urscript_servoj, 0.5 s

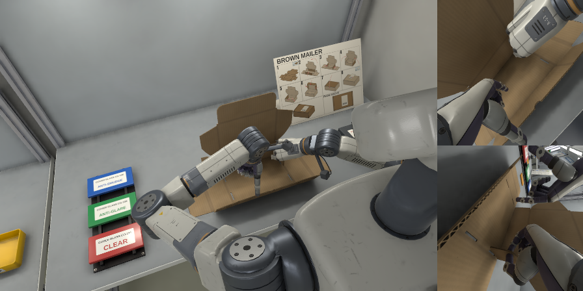R joints 27 41 -47 117 34 -52 -37, 530 -105 52, 63 -11 -77, 16 99 -1, 0, tips 17 35 106, 20 49 107, 7 45 62, -10 43 56, -22 42 51. L joints 58 29 -70 116 54 -98 62, 424 51 85, -39 10 -91, -88 24 41, 72, tips 15 12 123, 15 -106 123, 6 -43 75, -10 -40 66, -21 -38 60. Torso joints 671. Base. Camera -62 303 868, 65 -18 -74, -33 -94 -5
servoj([0.4790, 0.7101, -0.8279, 2.0438, 0.5988, -0.9065, -0.6472]) # right
rq_move(255) # right
set_thumb([0.017, 0.035, 0.106]) # right
set_index([0.020, 0.049, 0.107]) # right
set_middle([0.007, 0.045, 0.062]) # right
set_ring([-0.010, 0.043, 0.056]) # right
set_little([-0.022, 0.042, 0.051]) # right
servoj([1.0114, 0.5041, -1.2183, 2.0204, 0.9462, -1.7150, 1.0757]) # left
rq_move(64) # left
set_thumb([0.015, 0.012, 0.123]) # left
set_index([0.015, -0.106, 0.123]) # left
set_middle([0.006, -0.043, 0.075]) # left
set_ring([-0.010, -0.040, 0.066]) # left
set_little([-0.021, -0.038, 0.060]) # left
set_torso([0.671])
set_base([0.000, 0.000, 0.0000])

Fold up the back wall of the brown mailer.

servoj([0.4766, 0.7109, -0.8282, 2.0385, 0.5975, -0.9043, -0.6474]) # right
set_thumb([0.020, 0.057, 0.093]) # right
set_index([0.026, 0.027, 0.085]) # right
set_ring([-0.010, 0.043, 0.055]) # right
set_little([-0.021, 0.041, 0.051]) # right
servoj([0.9367, 0.4416, -1.2686, 1.9475, 0.8415, -1.6911, 1.2010]) # left
rq_move(65) # left
set_ring([-0.010, -0.041, 0.066]) # left
set_little([-0.021, -0.039, 0.060]) # left
set_base([0.000, 0.000, -0.0003])
